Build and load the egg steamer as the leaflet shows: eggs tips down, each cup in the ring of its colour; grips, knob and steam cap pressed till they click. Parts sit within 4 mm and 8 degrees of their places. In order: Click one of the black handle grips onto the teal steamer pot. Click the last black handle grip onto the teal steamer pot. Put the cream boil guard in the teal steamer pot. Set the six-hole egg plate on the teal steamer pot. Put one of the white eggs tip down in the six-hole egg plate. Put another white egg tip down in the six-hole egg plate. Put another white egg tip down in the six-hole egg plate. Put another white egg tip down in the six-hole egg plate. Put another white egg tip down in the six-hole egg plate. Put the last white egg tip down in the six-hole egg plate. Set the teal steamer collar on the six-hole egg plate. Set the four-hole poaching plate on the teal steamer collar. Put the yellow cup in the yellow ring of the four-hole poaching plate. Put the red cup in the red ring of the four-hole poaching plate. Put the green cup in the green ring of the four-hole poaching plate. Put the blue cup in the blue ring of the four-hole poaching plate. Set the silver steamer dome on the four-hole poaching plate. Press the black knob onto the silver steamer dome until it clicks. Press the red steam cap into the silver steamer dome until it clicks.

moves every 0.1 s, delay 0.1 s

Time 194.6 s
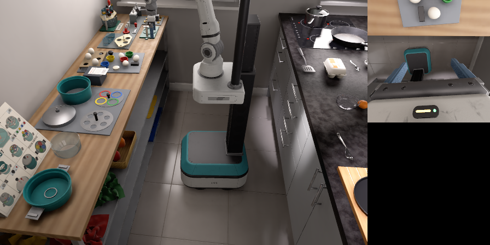C541 R444719724499600500503500600110e515619678

hold
R500497500
R500490500e500491500
R500482500e500482500
R500476500e501478500
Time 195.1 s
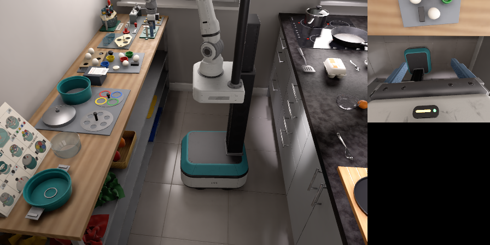C541 R444716724499600500503500600110e515618678

R500476500e501479499
R500478500e501480500
R500481500e500480500
R500485500e498480501
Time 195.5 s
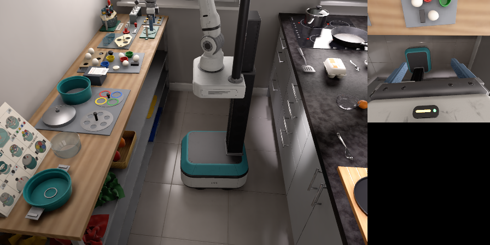C541 R444706724499600500503500600110e515609678

Re498487502
hold
hold
hold
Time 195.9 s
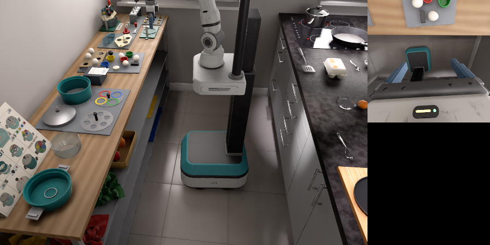C541 R444703724499600500503500600110e515603678

hold
hold
B505500500
B513500500
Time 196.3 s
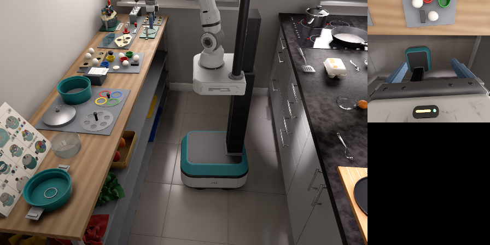C541 R444703724499600500503500600110e515603678

B522500500
B530500500
B537500501
B542500501
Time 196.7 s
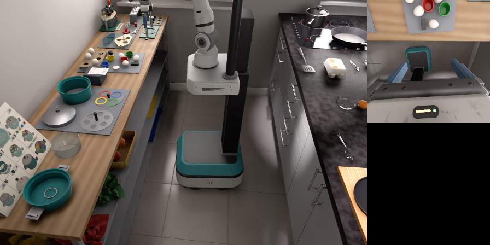C541 R433703724499600500503500600110e506603679

B545500501
B546500501
B546500502
B543500502
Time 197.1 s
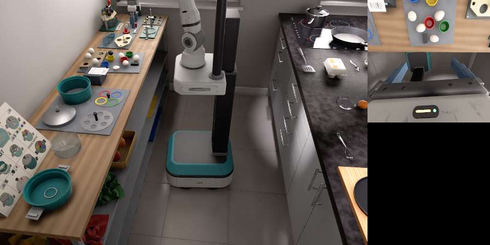C541 R413703725499600500503500600110e487603679

B538500502
B531500502
B523500502
B514500502
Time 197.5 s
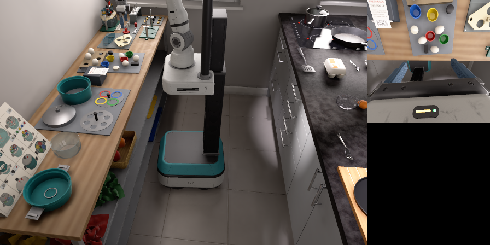C541 R398703725499600500503500600110e470603680

hold
hold
R495496505 B500500500
R484496512501500500500
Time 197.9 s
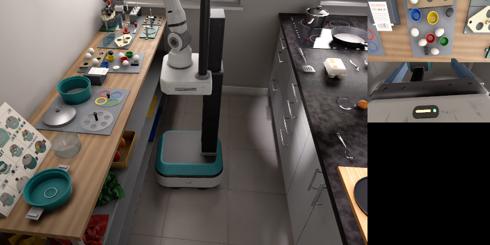C541 R396703726499600500503500600110e466603680

R473511521
R466528527502500500500
R462540530503501500500
R462545530503501500500
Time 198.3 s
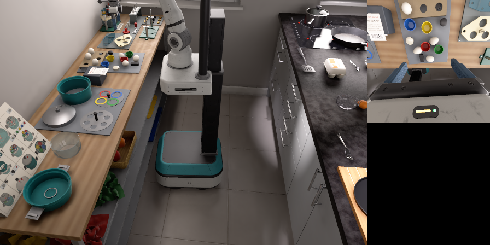C541 R383710735499600502503498600110e456608687

R464548529503500500500
R464549529504500500500
R464549528504500500500
R465550527503500501500
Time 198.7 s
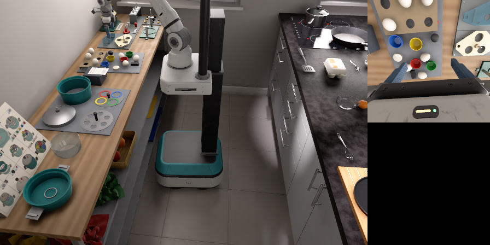C541 R367731748501600506504494600110e436622699

R465550528503501501500
R466549528503501500500
R468545525503500500500
R472540521
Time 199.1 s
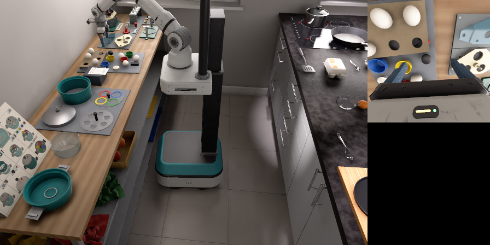C541 R352752760501599510505490599110e420642710

R481530515502500501500
R489522509
R495510504
hold
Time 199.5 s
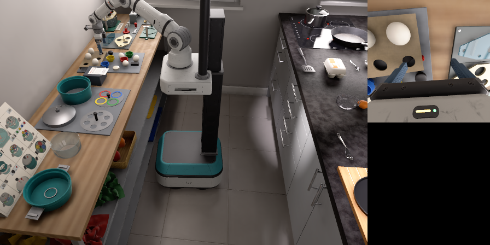C541 R345765765501599512505488599110e412658715

R500500500
hold
hold
R499499499
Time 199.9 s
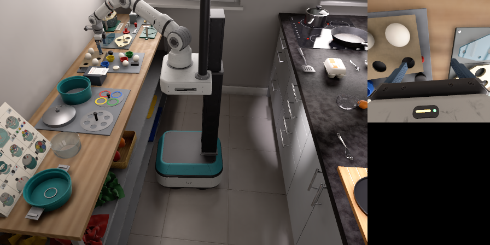C541 R345765765500599512505488599110e412659715

R498499498
R498505498
R500511500
R500512501
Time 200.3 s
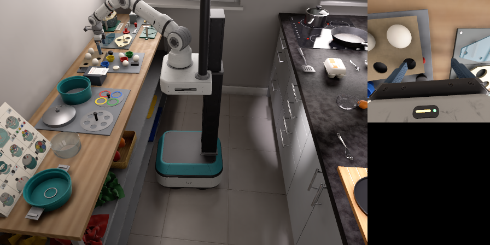C541 R344767765501599512505488599110e411660715

R500509502
R500505504
R501503508
R501503510
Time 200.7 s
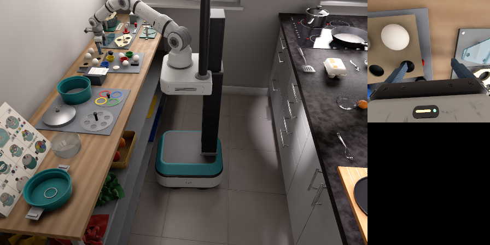C541 R344769766500599511505489599110e411662716

R501502509
R501499506
R501496502
R501495494
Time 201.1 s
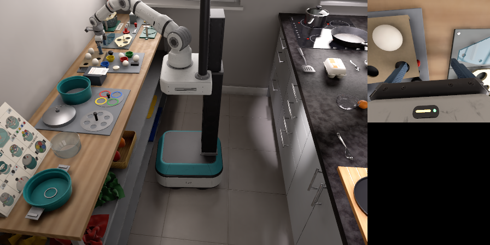C541 R344768769500599511505489599110e411663717

R501497488
R501503492
R500507498
R499505503
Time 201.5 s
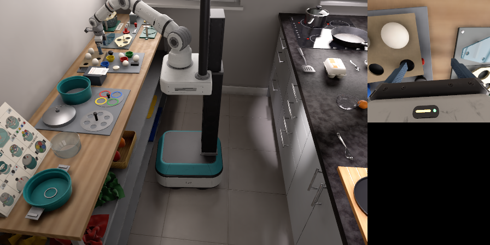C541 R345769765500599512505488599110e411661716

R498503505
R496503506
R496502505
R498499503
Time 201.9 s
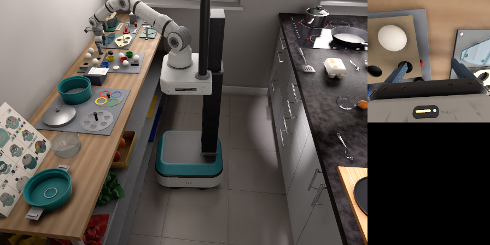C541 R343769767500599511505489599110e410664717

R500496501
R502495496
R503498491
R502503493
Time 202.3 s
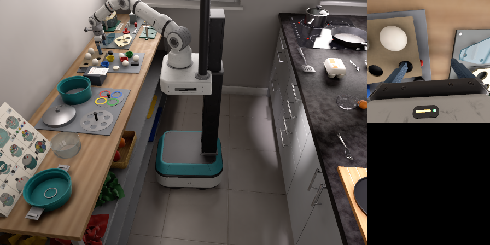C541 R344768765500599512505488599110e411661715

R501507499
R500505504
R499503507
R499503509
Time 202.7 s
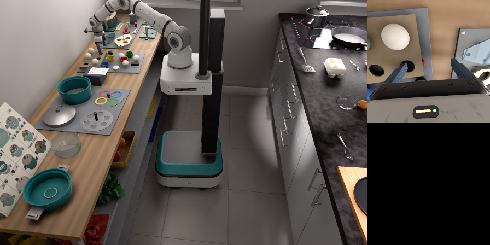C541 R344769766500599511505489599110e411662716

R500502509
R500499506
R500496501
R501495494
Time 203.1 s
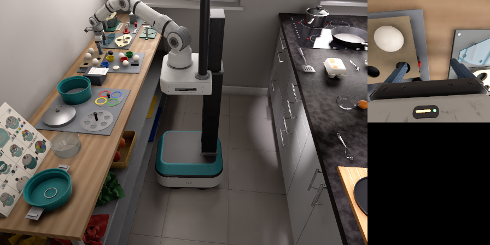C541 R344768768500599511505488599110e411663717

R502498489
R501503492
R500507498
R499505504
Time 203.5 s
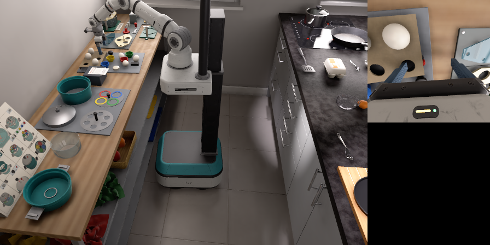C541 R344769765500599512505488599110e411661715

R499503507
R499503509
R500502508
R500499506
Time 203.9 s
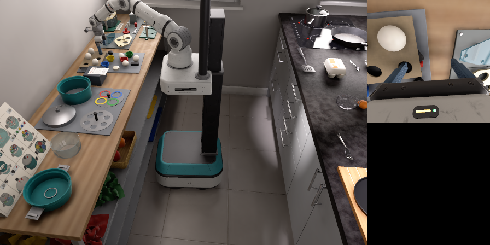C541 R344769767500599511505489599110e411663717

R500495502
R500490500
R501487500
R501491501
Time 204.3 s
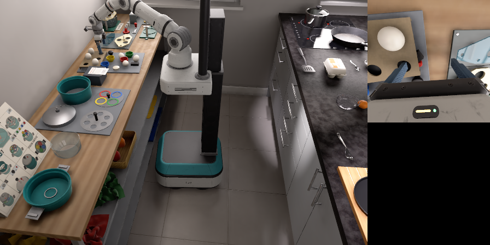C541 R344765768500599512505488599110e411661716

hold
hold
hold
R501499493
R501500488
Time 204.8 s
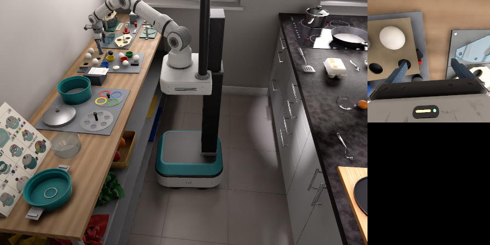C541 R344765768500599512505488599110e412661716

R500505491
R500511497
R500513500
R500509501
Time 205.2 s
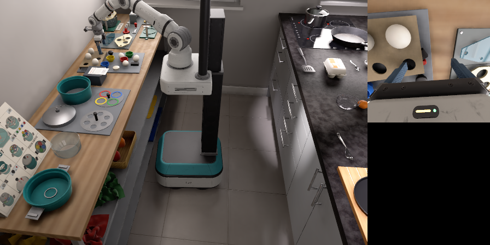C541 R344767765501599512505488599110e411661715

R501504504
R501503508
R501503510
R501502509
